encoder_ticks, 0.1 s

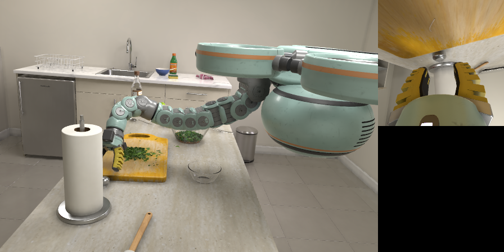R joints -53 23 1 10 42 -33 -66, 432 508 60, -42 52 -74, -78 -63 1, 48. Torso joints 592. Camera -409 993 504, 67 -68 -29, -70 -71 7
1444,2315,2057,2163,2522,1678,1293,48,592

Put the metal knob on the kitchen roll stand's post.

1440,2317,2054,2158,2517,1684,1288,46,592
